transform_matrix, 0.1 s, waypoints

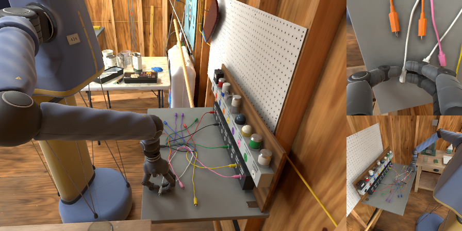R 659 -332 7, 16 -2 -99, 97 18 16, 7, tips 0 -17 159, 15 11 161, -15 14 161. Base. Camera 874 -969 837, -21 81 -54, 97 26 1
matrix: -0.180 0.970 0.163 0.659 0.983 0.185 -0.015 -0.332 -0.045 0.157 -0.987 0.007; gripper: 0.007; thumb: 0.000 -0.017 0.159; index: 0.015 0.011 0.161; middle: -0.015 0.014 0.161
base: 0.000 0.000 0.000

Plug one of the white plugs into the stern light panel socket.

matrix: -0.170 0.973 0.157 0.659 0.984 0.175 -0.018 -0.332 -0.045 0.152 -0.987 0.006; gripper: 0.004; thumb: 0.000 -0.015 0.158; index: 0.015 0.005 0.160; middle: -0.015 0.011 0.160
base: 0.000 0.000 -0.001
